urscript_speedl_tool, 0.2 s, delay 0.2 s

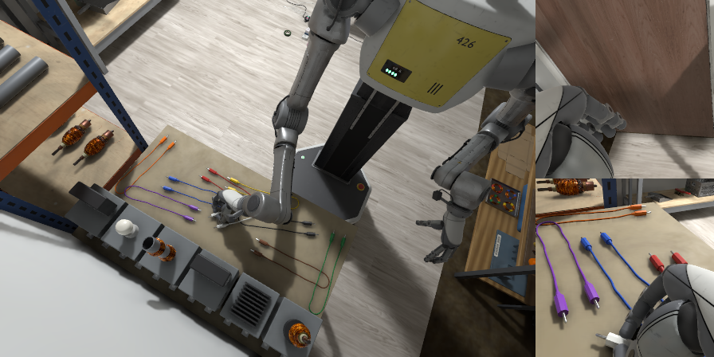R -103 913 250, -43 84 -33, -44 13 89, 0, tips 18 40 122, 19 63 123, 7 47 69, -11 45 61. L 596 872 166, -21 98 -2, -11 0 99, 104, tips 9 10 133, 25 -112 135, 7 -113 135, -11 -113 131. Base. Camera 1720, 7 92 39, 100 -8 0

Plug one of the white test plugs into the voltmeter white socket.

speedl(in_tool([0.041, -0.036, -0.157, 0.00, 0.07, -0.37]), a=5) # right
rq_move(255) # right
set_thumb([0.000, 0.014, -0.008]) # right
set_index([0.001, -0.012, -0.006]) # right
set_middle([0.000, 0.000, 0.000]) # right
set_ring([0.000, 0.000, 0.000]) # right
speedl(in_tool([0.000, 0.000, 0.000, 0.00, 0.00, 0.00]), a=5) # left
rq_move(0) # left
set_thumb([0.000, 0.000, 0.000]) # left
set_index([0.000, 0.000, 0.000]) # left
set_middle([0.000, 0.000, 0.000]) # left
set_ring([0.000, 0.000, 0.000]) # left
set_base([0.000, 0.000, 0.00])
